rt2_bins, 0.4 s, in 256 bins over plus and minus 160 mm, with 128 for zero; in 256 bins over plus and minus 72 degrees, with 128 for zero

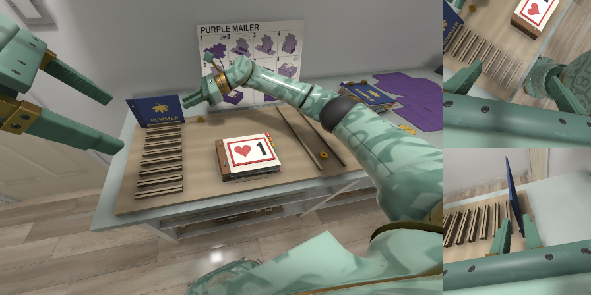R 651 -72 106, 18 89 -41, 98 -19 0, 21. L 415 68 266, 8 -46 -88, -99 -17 0, 110. Base. Head -21 51. Camera 203 -27 402, 58 -22 -78, -36 -93 0

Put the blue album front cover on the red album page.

0 132 152 117 128 128 128 206 128 128 128 128 128 128 0 128 128 128 128 128
